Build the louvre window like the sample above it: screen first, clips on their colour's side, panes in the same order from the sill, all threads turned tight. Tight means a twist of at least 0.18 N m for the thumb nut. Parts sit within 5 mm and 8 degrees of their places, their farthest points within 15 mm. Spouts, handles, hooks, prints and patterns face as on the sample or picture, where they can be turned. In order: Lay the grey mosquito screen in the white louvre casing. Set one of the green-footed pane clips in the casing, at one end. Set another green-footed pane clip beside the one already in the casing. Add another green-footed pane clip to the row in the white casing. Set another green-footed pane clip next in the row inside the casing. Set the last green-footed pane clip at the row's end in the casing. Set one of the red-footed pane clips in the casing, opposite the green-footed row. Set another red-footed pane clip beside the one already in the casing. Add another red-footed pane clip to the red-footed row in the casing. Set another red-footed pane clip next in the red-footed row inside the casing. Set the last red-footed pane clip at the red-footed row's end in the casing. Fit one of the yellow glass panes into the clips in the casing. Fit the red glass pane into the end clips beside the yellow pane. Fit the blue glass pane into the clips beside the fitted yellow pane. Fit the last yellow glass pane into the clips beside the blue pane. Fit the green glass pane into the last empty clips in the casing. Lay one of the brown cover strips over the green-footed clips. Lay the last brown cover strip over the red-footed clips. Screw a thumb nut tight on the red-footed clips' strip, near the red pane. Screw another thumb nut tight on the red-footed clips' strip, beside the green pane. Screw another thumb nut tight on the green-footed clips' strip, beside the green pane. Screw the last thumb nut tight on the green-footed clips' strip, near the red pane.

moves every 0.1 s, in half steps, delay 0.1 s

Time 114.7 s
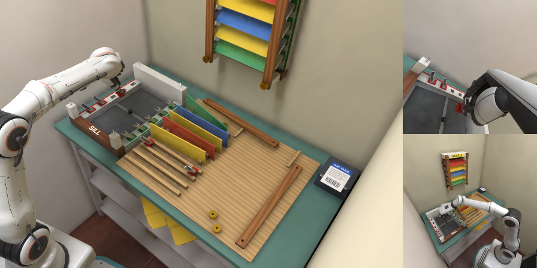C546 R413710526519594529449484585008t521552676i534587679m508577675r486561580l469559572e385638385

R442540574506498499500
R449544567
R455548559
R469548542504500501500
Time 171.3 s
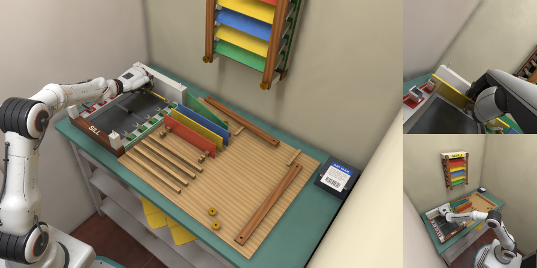C546 R440734551532585541554448566000t521557676i534577678m507577677r486558583l470558575e386650410

R496498492
R496496492i496482492r500502499l500501499
R495496493
R497496495
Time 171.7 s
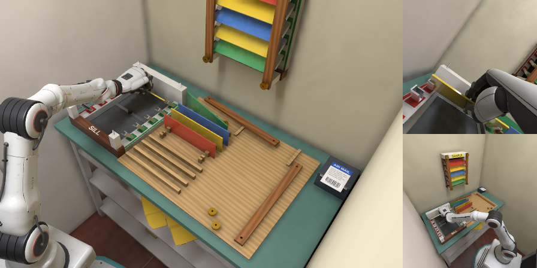C546 R439734550533585541554448566000t521557676i534577678m507577678r486559580l469559573e385649409

hold
hold
R494496495500500497500
R494494495499500494500
R494494495499502494500
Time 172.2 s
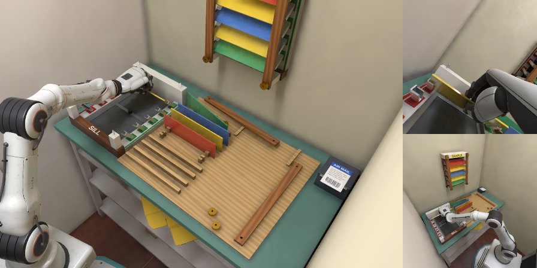C546 R439734550533585541554447565000t521557676i535577678m507577678r486560580l469560572e385649409

R492494494499502494500
R492494494499502494500
R494494495499502494500
R495496496500502497500
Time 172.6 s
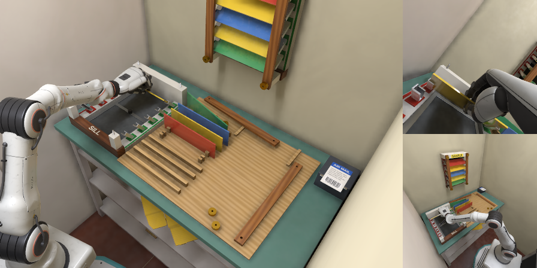C546 R438733549538583541553444564000t521557676i535577678m507577678r486560580l469560572e384649409

hold
hold
R495494493
R493490492
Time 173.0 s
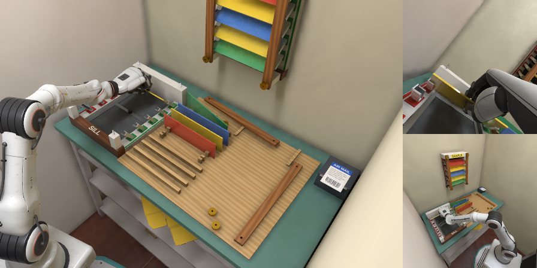C546 R438733549539583541553444563000t521557676i535577678m507577678r486560580l469560572e384649409

R492488491
R492488491500498500500
R493488489
R493488489
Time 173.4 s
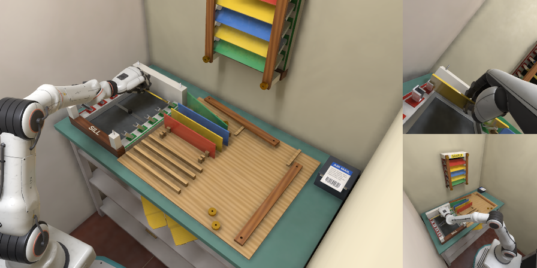C546 R437731548538582542552443564000t521557676i535577678m507577678r486560580l469560572e383648407

R492486491t504534485i494481492m500483491r499501499
R492486491
hold
hold
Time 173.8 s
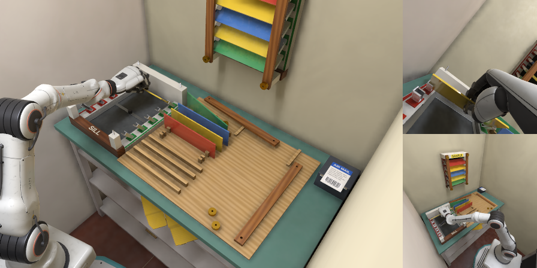C546 R437730547538582542552443564000t521557676i532577678m508577678r485561579l469560572e383647406

hold
R496490492
R493488489502500501500
R492486488
R492488491
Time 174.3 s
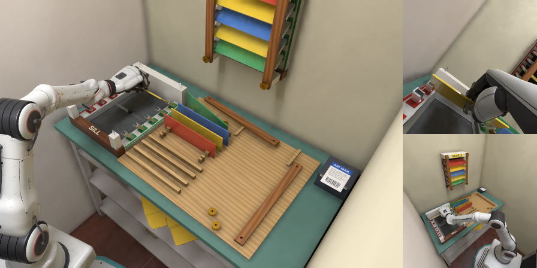C546 R436729546538582543552443563000t521557676i532577678m508578678r485561579l469560572e383646405

R492488491500500500500
R493486489
R493486489500498500500
R492486491
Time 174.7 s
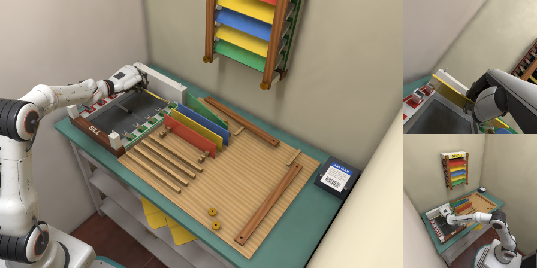C546 R435727545538582543552442563000t521557676i532577678m508577678r485561579l469560572e382645404

R493486489502500501500
R493488489
R495490491500500500500
hold
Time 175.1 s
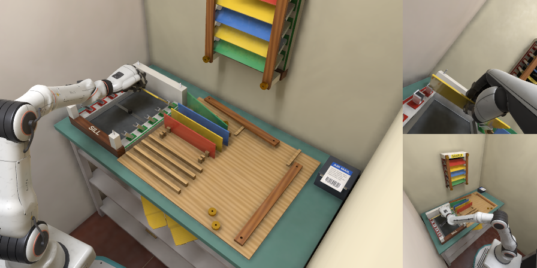C546 R434726544538581544552442563000t521557676i532577678m508577677r485561579l469560572e382644402

hold
hold
hold
R498492496
R496484492502498501500
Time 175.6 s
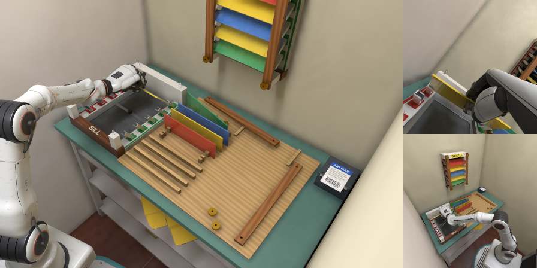C546 R434725544538581544552442563000t521557676i532577678m508577677r485561579l469560572e382644401

R494478488
R494478485500498503500t503533485
R488476480499498504500
R483476473497500503500
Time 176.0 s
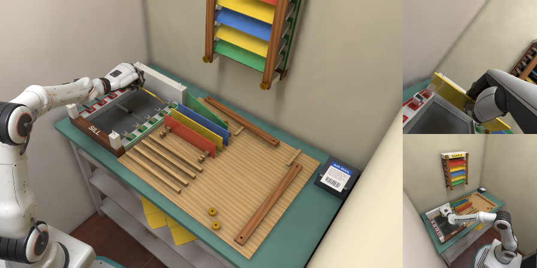C546 R432721541536582545552443564000t521557676i532577678m508577677r485561579l469560572e381642396

R477480468495500503500
R475490464492500507500
R475492464492500507500
R480492468493500505500
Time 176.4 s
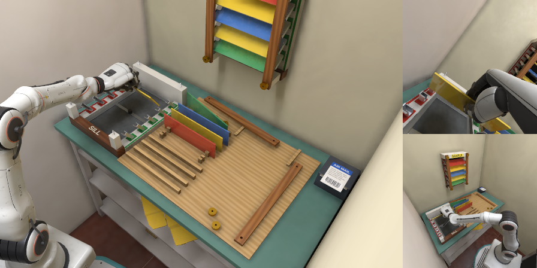C546 R427719535533585542553447566000t521557676i532577678m508577677r485561579l469560572e379639391

R489494481
R496498492
hold
hold
hold
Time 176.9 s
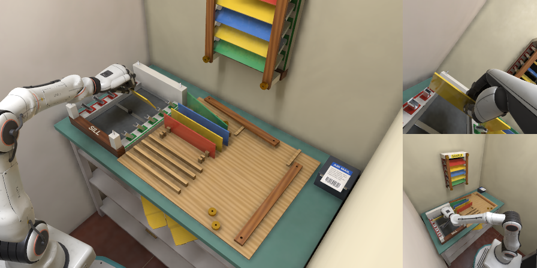C546 R425718531532586540554449567000t521557676i532577678m508577677r485561579l469560572e378638387

R501500498503500497500
R501504498503498493500
R500506500505498491500
R500506500508500491500
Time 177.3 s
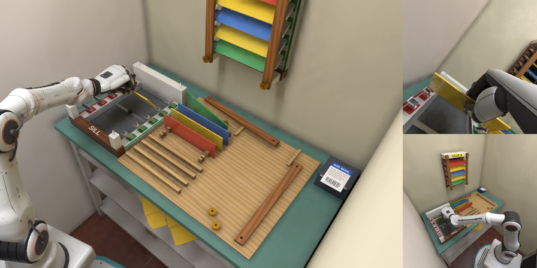C546 R425719532535584542551445566000t521557676i532577678m508577677r485561579l469560572e378638388

R500506500508500491500
R502506501505500491500
R505510504
R505514504500498500500
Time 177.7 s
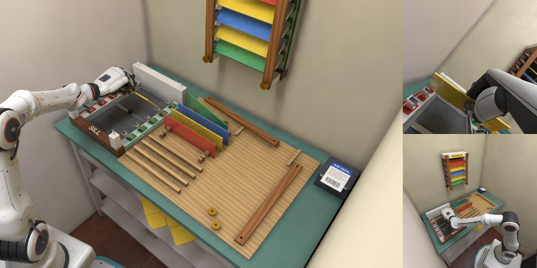C546 R425721533540580545548440564000t521557676i532577678m508577677r485561579l469560572e378639389

R503510500496496502500
R501504496490494502500
R496498499
R492496504
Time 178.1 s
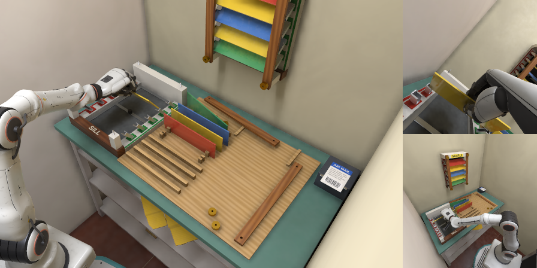C546 R425723533538582542547444568000t521557676i532577678m508577677r485561579l469560572e379639391

R495500503503498503500t502533486i497480491m500485492
R504506498505496507500
R505506497500500510500
R503502500496504512500
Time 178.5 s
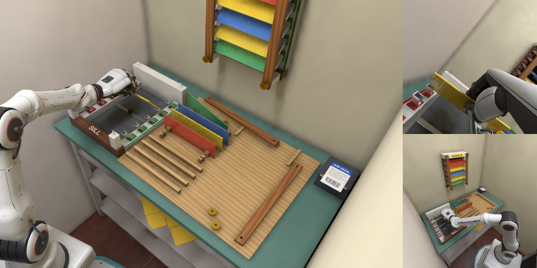C546 R425725534534584543549445568000t521557676i533577678m509577677r485561579l469560572e379639391

R500498500495504509500
hold
hold
hold
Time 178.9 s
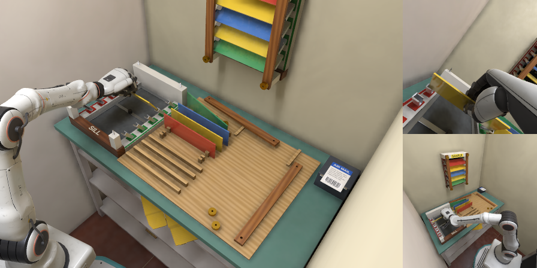C546 R425725534531586541552449568000t521557676i533577678m509577677r485561579l469560572e379640391

R503504500501498498500
R506510502503498497500
R509516502503500497500
R512522502505500497500
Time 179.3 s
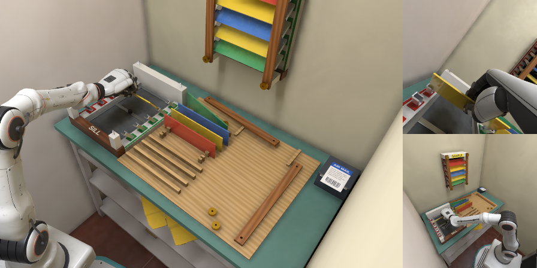C546 R426726535533584543551446567000t521557676i533577678m509577677r485561579l469560572e380640393

R515526504507500495500
R512526507507500495500
R507528511
R507530513501498498500
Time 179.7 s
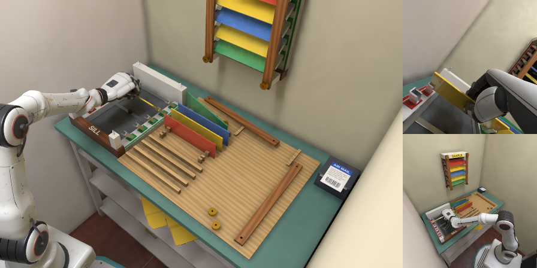C546 R428730536535581546550442565000t521557676i533577678m509577677r485561579l469560572e380641395

R508528512501498498500
R507526511
R504526511
R504524511
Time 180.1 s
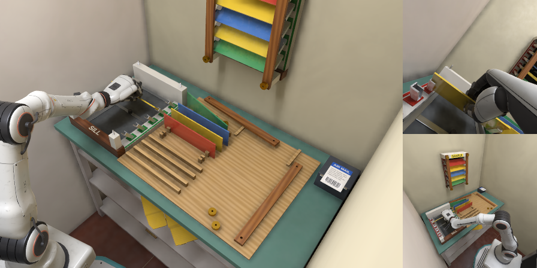C546 R430734538536581547549441564000t521557676i533577678m509577677r485561579l469560572e381643399

R502520507
Rt505534485i497483493m499484492
hold
hold
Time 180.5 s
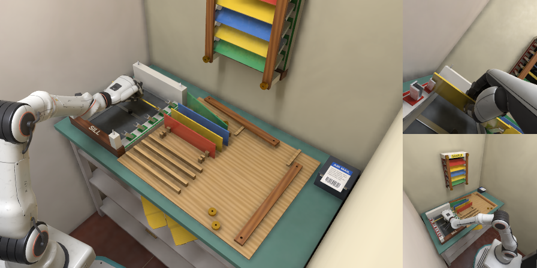C546 R431735539536580547549441564000t521557676i534577678m510577677r485561579l469560572e382644401

hold
R499510502
R499504502
R499500502
R497496500t502526490i497486495m498488494
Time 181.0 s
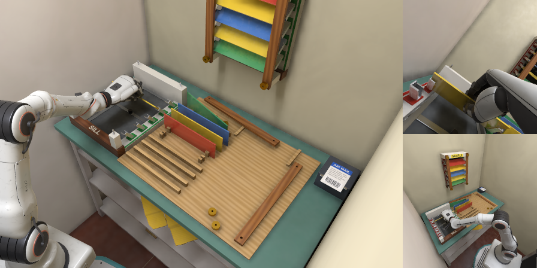C546 R430735539536581547549441564000t522557676i534577678m510577677r485561579l469560572e382644401

R498496499500500500500t501509497i499495498m499496498
Rt500499500i500501500m500501500
hold
Rt500499500i500502500m500502500
Rt500499500i500502500m500502500
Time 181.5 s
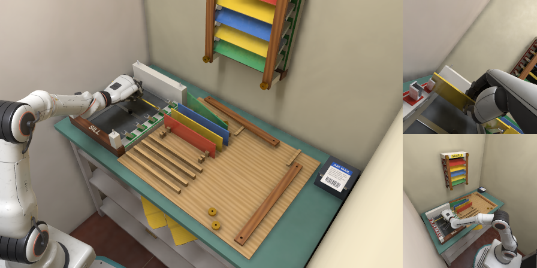C546 R430734539536581547549441565004t522554676i534579678m510579678r485561579l469560572e382644401

Rt500496500i500505500m500505500r500499502l500499502
Rt500495500i499504500l500500504
Rm499503500r500497508l501498505
Rt500498500r500498506l502497508
hold
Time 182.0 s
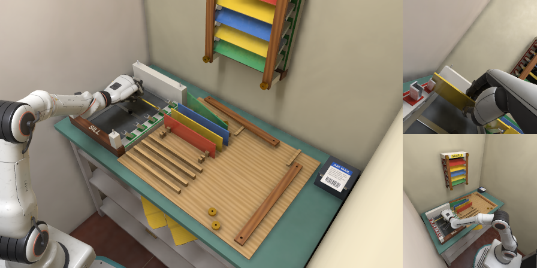C546 R430734539536581547549441565013t522550676i534584678m510584678r485559583l468559576e382644401

Ri500499500r500500503l500500502
Rr500500503l500500503
hold
Rr500500503
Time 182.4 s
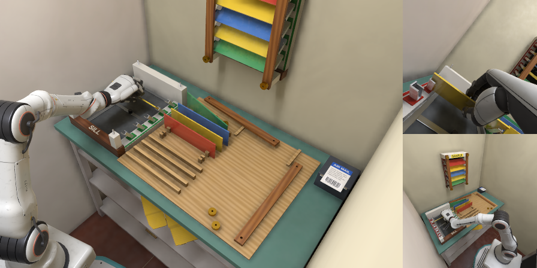C546 R430734539536581547549441565013t522549676i533583678m509584678r486558590l469557583e382644400

Rt500502500i500496500m500497500r500500504l501499501
Rt500504500i500494500m500495500l501499501
Ri500494499m500495500
Rt499504500i500494499m500495500
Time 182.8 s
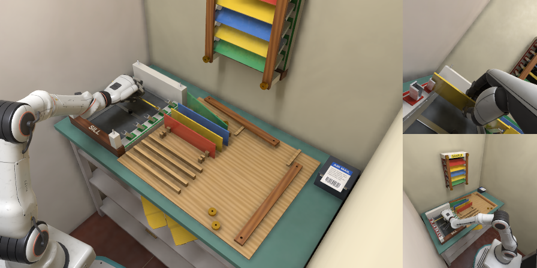C546 R430734539536581547549441565007t522552676i534579679m509580678r486557594l470555585e382644400

Rt499504500i500499499m500495500
Rt500499500i500499500m500498500
Rt501512496i498493498m499495497r500500498l501500498
Rt503525490i497486495m499489493r500500496l501500496
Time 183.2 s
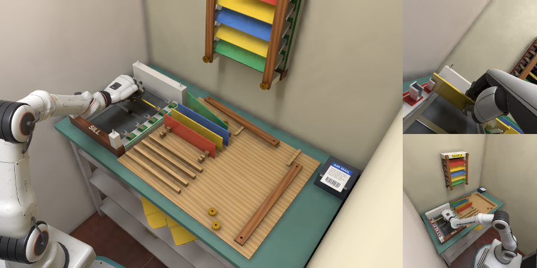C546 R430734539536581547549441564002t522554676i534577678m509577678r486557593l470555584e382644400

Rt504535485i496482492m498484491r500500496
R498498499r500500496l501501496
R497498500t504534485i496482492m499484492r500500496l501501496
R496498502r500501496
